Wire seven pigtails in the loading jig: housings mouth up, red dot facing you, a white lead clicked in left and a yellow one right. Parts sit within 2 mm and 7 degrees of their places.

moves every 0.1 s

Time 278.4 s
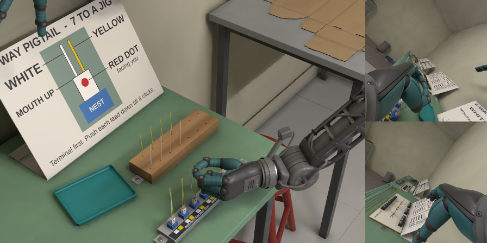C540 R418632475472591469439458433096t515488623i521606624m504606625r487607622e468654576 L499704456408502538538513591000t518460607i520450608m506456565r490458558e608642474

L500501500
L500501500
hold
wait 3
L500503500t500497498i500503498m500500501r500501501
L500505500t500501499i499497499m500501504r500501503
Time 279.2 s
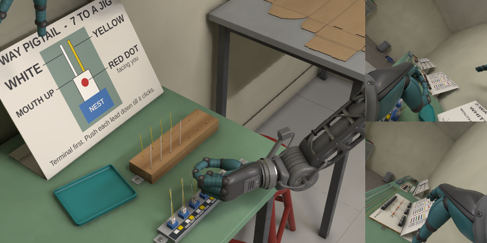C540 R418632475472591469439458433096t515488623i521606624m504606625r487607622e468654576 L499704456408502538538513591000t518460607i520450608m506456565r490458558e608642474

Lt500507501i499491500m500502505r500502506
L501501500t500508500i499489500m500500503r500502507
L508498498499500500500m500500502r500501505
L515494498497501499500m500500502
L514488503490506497500m500500505
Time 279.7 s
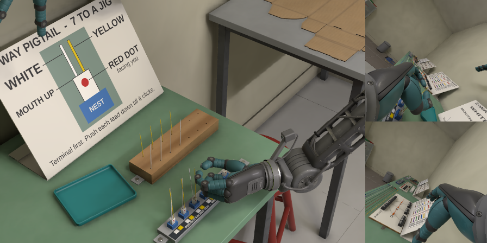C540 R418632475472591469439458433096t515488623i521606624m504606625r487607622e468654576 L502704456408503539539515591005t517468606i518438608m506457571r490460566e609641474

L508483512482510494500m500500504
L500481519476513492500
L495483524474514491500
L490489525474514491500
L485496525474514491500
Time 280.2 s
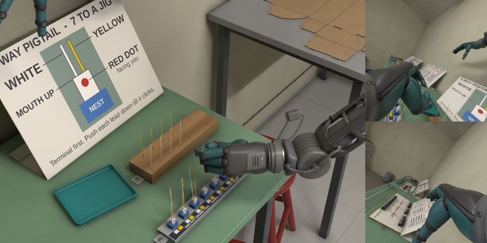C540 R418633475472591469439458433096t515488623i521606624m504606625r487607622e468654576 L502698465420532550560540570006t517468606i518438608m506457574r490460566e618633468

L482503523473515491500
L480508519473515491500
L479514514473514491500
L479517511474514491500
L479519509474515491500
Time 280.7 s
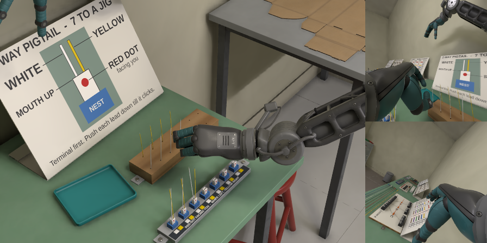C540 R418633475472591469439458433096t515488623i521606624m504606625r487607622e468654576 L493704474439566545579554529006t517468606i518438608m506457574r490460566e613634459

L480520507474515491500
L480520504475514491500
L482519499477512492500
L486514484486507495500
L490510473495503498500
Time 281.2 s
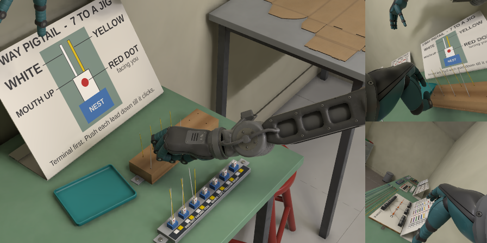C540 R418632475472591469439458433096t515488623i521606624m504606625r487607622e468654576 L484714473457587525588547491006t517468606i518438608m506457574r490460566e600636444

L495510475
L497511485500500500500
L499508495
hold
hold
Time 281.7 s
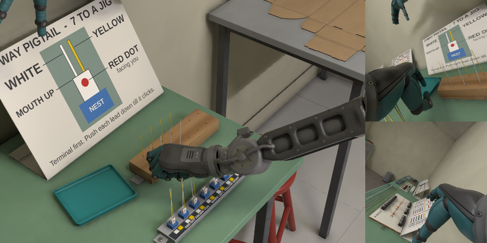C540 R418633475472591469439458433096t515488623i521606624m504606625r487607622e468654576 L483718466457587525588546490006t517468606i518438608m506457574r490460566e597636442

hold
hold
hold
hold
L501502500
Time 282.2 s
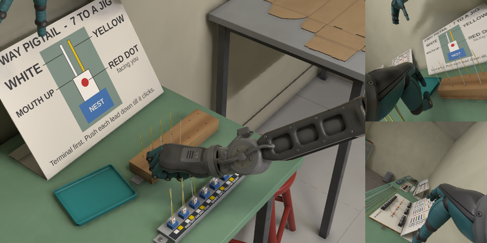C540 R418632475472591469439458433096t515488623i521606624m504606625r487607622e468654576 L483718466457587525588546490006t517468606i518438608m506457574r490460566e597636442

L502505501
L503506501500500501500
L503506500500500502500
L503507499500500502500
L503508500501500502500
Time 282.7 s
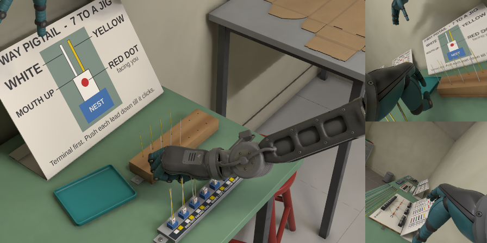C540 R418632475472591469439458433096t515488623i521606624m504606625r487607622e468654576 L483720466455586524587548490006t517468606i518438608m506457574r490460566e597637444

L505511500501500501500
L507514501501500499500
L509518500500500496500
L511521501501500494500
L511521501501500492500
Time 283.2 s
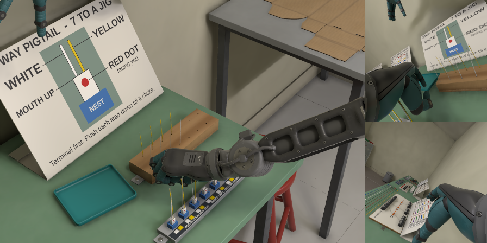C540 R418632475472591469439458433096t515488623i521606624m504606625r487607622e468654576 L485722465462590522591541489006t517468606i518438608m506457574r490460566e596635440

L511522502501500492500
L508520502502500496500
L506517504
hold
hold
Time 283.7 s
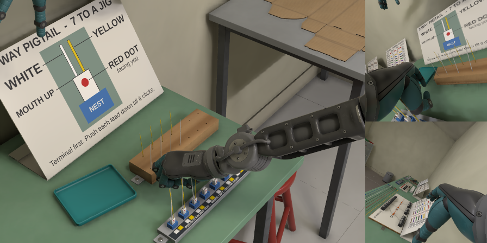C540 R418633475472591469439458433096t515488623i521606624m504606625r487607622e468654576 L488724464473594519595530488006t517468606i518438608m506457574r490460566e593631433

hold
L507520504503500498500
L510523504503500495500
L503518503504500503500
L495512507507501515500
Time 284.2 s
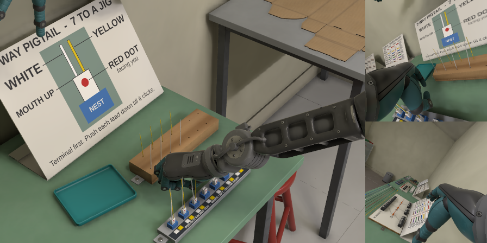C540 R417632475471591469439458433096t515488623i521606624m504606625r487607622e468654576 L489724463478596517596524488006t517468606i518438608m506457574r490460566e589629429

L494510509508500521500e523538563
L494508506508500522500e518536564
L495507504508500521500
L495507504507500521500
L497509504506499516500
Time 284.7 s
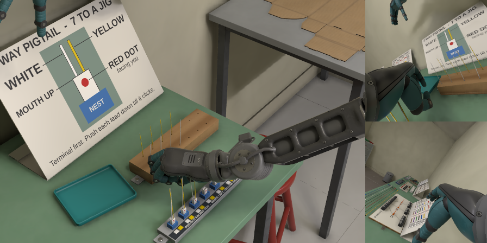C540 R418632475472591469439458433096t515488623i521606624m504606625r487607622e468654576 L483720465453585523586550489006t517468606i518438608m506457574r490460566e597639448

L498512504
hold
hold
hold
L503514502
hold
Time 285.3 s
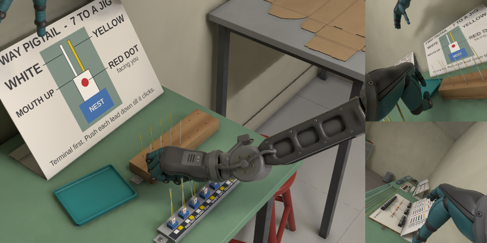C540 R418632475472591469439458433096t515488623i521606624m504606625r487607622e468654576 L481720466450583523584554490006t517468606i518438608m506457574r490460566e598641451

hold
L504506501504501502500
L505498501503501498500
L502493501502501497500
L499489502502501496500
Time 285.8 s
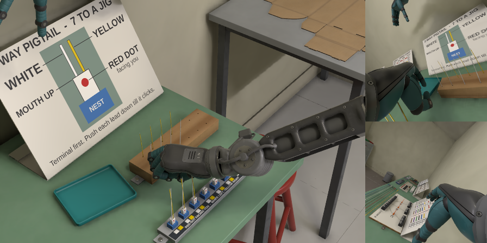C540 R418632475472591469439458433096t515488623i521606624m504606625r487607622e467654576 L483718466456586524587548490006t517468606i518438608m506457574r490460566e598638445

L499490503
L501492504501500499500
L504495516
L505495527502499501500
L507496529508496504500
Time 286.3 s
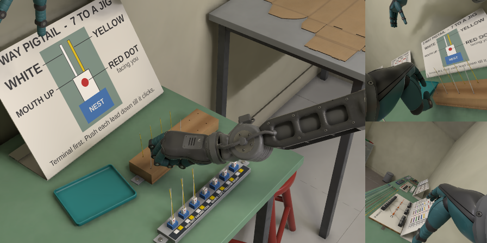C540 R418632475472591469439458433096t515488623i521606624m504606625r487607622e467654576 L484714474457586526588547492006t517468606i518438608m506457574r490460566e600636444

L509498524516492506500
L510500516522488507500
L510500512525486508500
L509500511526486509500
L509500511526486510500
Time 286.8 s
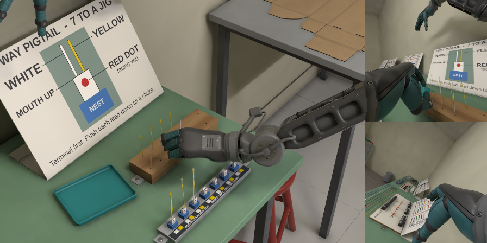C540 R418632475472591469439458433096t515488623i521606624m504606625r487607622e467654576 L489713482439565546579553530006t517468606i518438608m506457574r490460566e607641465

L509501511526486510500
L509501512527486509500
L509501513527486509500e495506536
L509501513526486509500e494505536
L509501514526486509500
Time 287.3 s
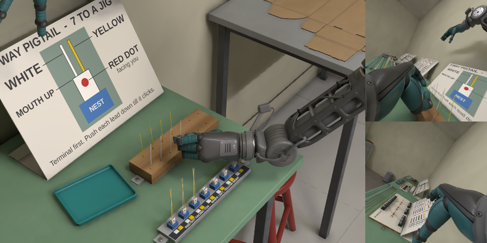C540 R418632475472591469439458433096t515488623i521606624m504606625r487607622e468654576 L493712489419530551559540570006t517468606i518438608m506457574r490460566e606644483

L508500514526486509500
L507500514526487509500
L505501514524488508500
L500500513517491506500
L494500512509495503500
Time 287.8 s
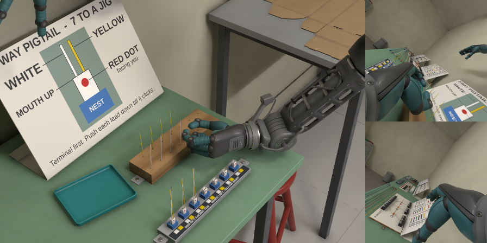C540 R418632475472591469439458433096t515488623i521606624m504606625r487607622e468654576 L495710495408501539539515591006t517468606i518438608m506457574r490460566e601646497

L488499510504498501500
L485500508
L489500505
L495500501
hold
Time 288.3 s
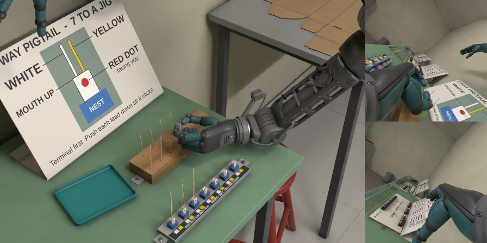C540 R418632475472591469439458433096t515488623i521606624m504606625r487607622e468654576 L490710498408500539538513591006t517468606i518438608m506457574r490460566e598647500

hold
hold
Lt500495500i500505500
hold
L501500501i500505500
Li501505500
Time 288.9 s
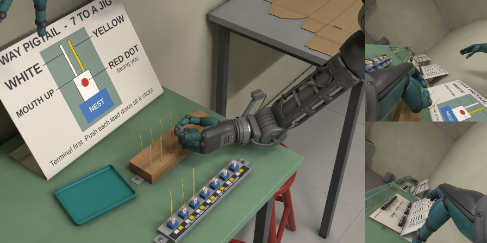C540 R418632475472591469439458433096t515488623i521606624m504606625r487607622e468654576 L490710498408500539538513591000t517464606i518443608m506457574r490460566e598647500

Lt500499500i501505500
Lt500499500i501505500
Lt500501499i500501499
Lt500498498i500503498m500500498r500500498
Lt501496498i501505498m500500497r500500497
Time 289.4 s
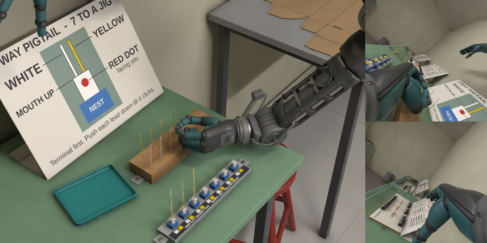C540 R418632475472591469439458433096t515488623i521606624m504606625r487607622e468654576 L490710498408500539538513591000t517462605i519448607m507457573r490460565e598647500

Li501505498m500500497r500500497
Lm500500497r500500497
Lt500496499m500500497r500500497
Li500503499m500500497r500500497
Lm500500497r500500497
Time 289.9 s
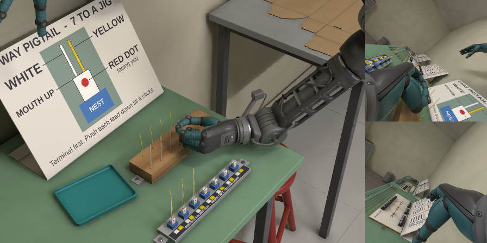C540 R418632475472591469439458433096t515488623i521606624m504606625r487607622e468654576 L490710498408500539538513591000t517461606i520450607m507457569r490460560e598647500

Lm500500497r500499497
Lt501496498i501504498m500500497r500499497
Lm500500497
Lm500500497r500499498
Lt500498499i500501499m500499498r500498499
Lm500499501r500499501
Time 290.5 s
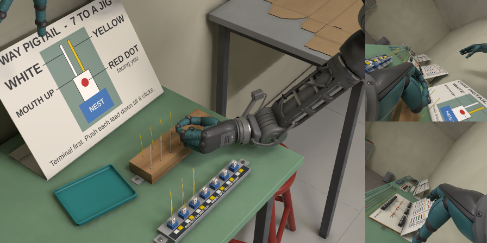C540 R418632475472591469439458433096t515488623i521606624m504606625r487607622e468654576 L490710498408500539538513591000t517461606i520450607m507456564r490458556e598647500

Lt500499499m500500503r500500503
Li500501499r500501503
Lm500500502r500501502
Lm500500502
Lr500500501
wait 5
Li500501500
Lt500502500i499496500m500500502r500501503
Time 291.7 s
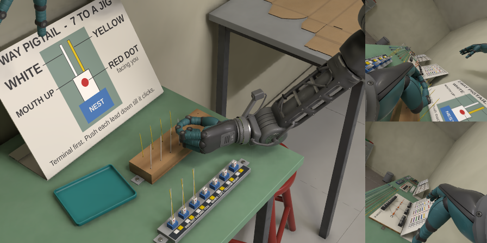C540 R418632475472591469439458433096t515488623i521606624m504606625r487607622e468654576 L490710498408500539538513591000t517461605i519449607m507456568r490458560e598647500

Lt501506501i499491501m499500505r500501505
Lt500507501i498489500r500501505
Lm500501503
Lm500500502
Li500499500
hold
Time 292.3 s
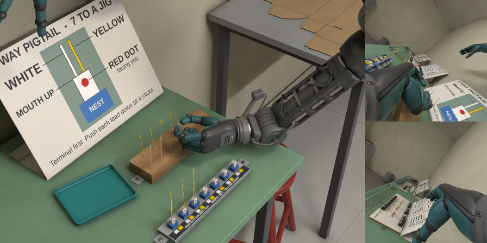C540 R418632475472591469439458433096t515488623i521606624m504606625r487607622e468654576 L490710498408500539538513591006t517468606i518438608m506457574r490460566e598647500

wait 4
L497500502
L495500503
L495500503
hold
hold
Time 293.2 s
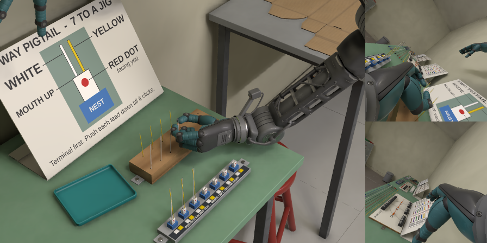C540 R418632475472591469439458433096t515488623i521606624m504606625r487607622e468654576 L489710499408500539538513591006t517468606i518438608m506457574r490460566e597647500

hold
Lt500495500i500505500
hold
hold
Li500505500
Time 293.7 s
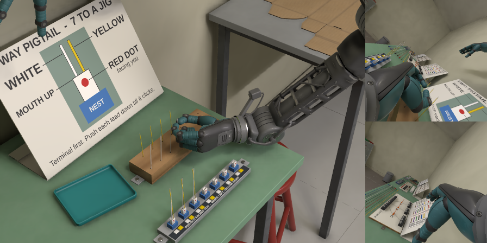C540 R418632475472591469439458433096t515488623i521606624m504606625r487607622e468654576 L489710499408500539538513591000t517464607i518442608m506457574r490460566e597647500

Li500505500
Lt500504500
Lt500503500i500503500
Lt501499499i501502499
Lt500496500i500503500
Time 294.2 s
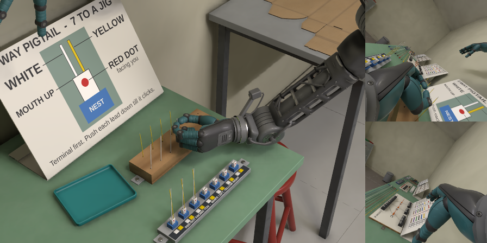C540 R418632475472591469439458433096t515488623i521606624m504606625r487607622e468654576 L489710499408500539538513591000t518465606i519447608m506457574r490460566e597647500

Lt500495500
Lt500496500i500502500
Lt500496500
Lt500499500
Lt500499499i500503498
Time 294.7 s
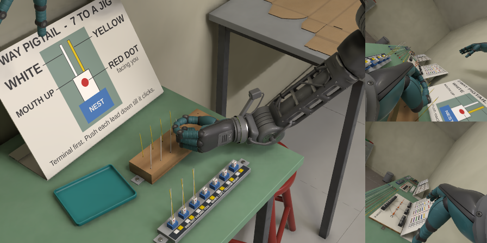C540 R418633475472591469439458433096t515488623i521606624m504606625r487607622e468654576 L489710499408500539538513591000t517460607i519448608m506457574r490460566e597647500

Lt500498498i501505497m500500497r500500497
hold
Lt501497498m500500497r500500497
Lm500500497r500500497
Lm500500497
Lm500500497r500500497
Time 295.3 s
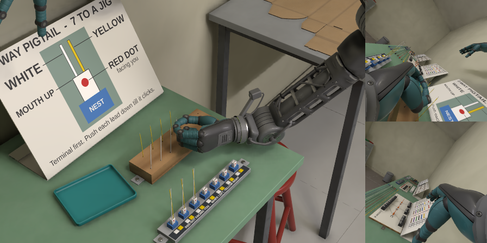C540 R418632475472591469439458433096t515488623i521606624m504606625r487607622e468654576 L489710499408500539538513591000t518460606i519450607m506457569r490460561e597647500

hold
Lm500499498r500499498
hold
L500500500
L501500499
L502500498
hold
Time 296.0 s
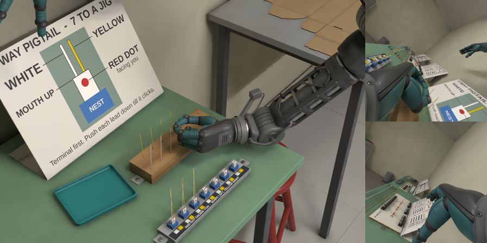C540 R418632475472591469439458433096t515488623i521606624m504606625r487607622e468654576 L489710499408500539538513591000t518461606i519450607m506456566r490459559e597647500

hold
hold
L501494500
L501488499
L501481499
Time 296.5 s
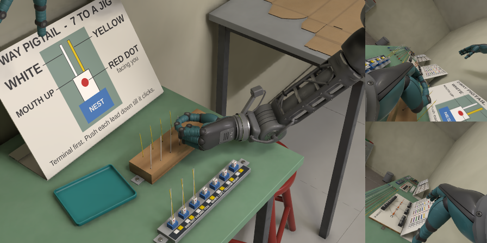C540 R418633475472591469439458433096t515488623i521606624m504606625r487607622e468654576 L490707498408501539538513591000t518460606i519450607m506456566r490459559e599646500

L501478499t500496498i501504498m500500498r500499499
L503480499r500499498
L507486496m500500497
L512492489m500500499
L516496481
